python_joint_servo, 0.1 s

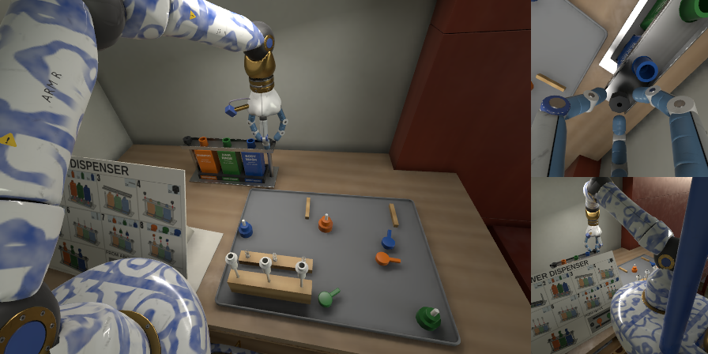R joints -13 57 -42 72 38 64 -38, 626 -100 152, 0 0 -100, 99 10 0, 38, tips 0 -27 147, 24 14 147, -23 13 146. Torso joints 574. Base. Camera 65 -242 538, 71 21 -68, 20 -98 -9
arm.servo_j([-0.224, 0.990, -0.729, 1.264, 0.664, 1.125, -0.656])
arm.gripper.move(0.038)
arm.move_thumb(0.000, -0.027, 0.147)
arm.move_index(0.024, 0.014, 0.147)
arm.move_middle(-0.023, 0.013, 0.146)
torso.move(0.574)
base.move(0.000, 0.000, 0.000)

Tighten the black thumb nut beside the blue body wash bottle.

arm.servo_j([-0.182, 0.959, -0.642, 1.269, 0.584, 1.095, -1.122])
arm.move_index(0.024, 0.013, 0.147)
arm.move_middle(-0.023, 0.014, 0.147)
